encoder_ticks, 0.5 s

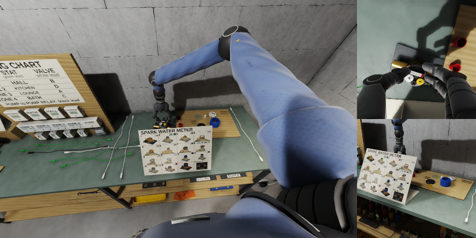R joints 98 19 -125 85 -59 12 -104, 832 -98 91, -4 0 -100, -16 -99 1, 34, tips 0 -29 176, 15 23 176, -15 32 178. Torso joints 828. Base. Head -16 46. Camera 136 -27 824, 66 -19 -72, -28 -96 0
3161,2266,627,3018,1374,2180,860,34,0,-29,176,15,23,176,-15,32,178,828,0,0,2048,1866,2571

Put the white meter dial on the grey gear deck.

3164,2267,628,3020,1372,2181,860,37,0,-31,177,15,29,178,-15,29,178,828,0,0,2048,1868,2572
